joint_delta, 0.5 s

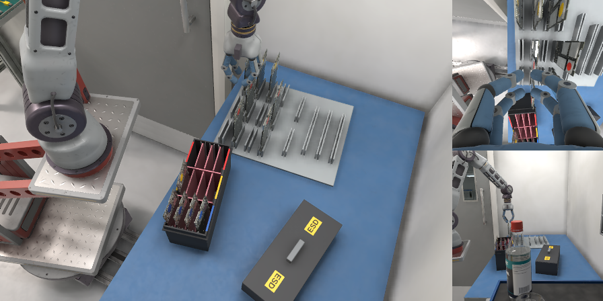R joints -30 17 114 -1 49 41, 703 233 210, 1 -1 -100, 98 -17 1, 10, tips 18 -13 146, 18 13 147, -18 13 147, -18 -13 147. Torso joints 384. Base. Camera 763 -469 916, -8 54 -84, 99 14 0

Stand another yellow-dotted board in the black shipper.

R427615320509566597501t500501500i500500500m500500500r500501500 B500500500
